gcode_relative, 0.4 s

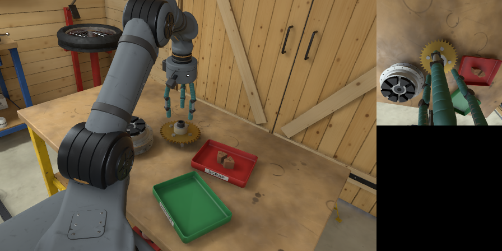R 601 300 978, 9 3 -100, 89 -45 7, 74. Camera -22 -221 1443, 67 51 -54, 65 -76 8

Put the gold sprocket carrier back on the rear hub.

G91 G1 X2.3 Y-2.9 Z-16.1 A-1.4 B4.2 C-0.1 S74.2
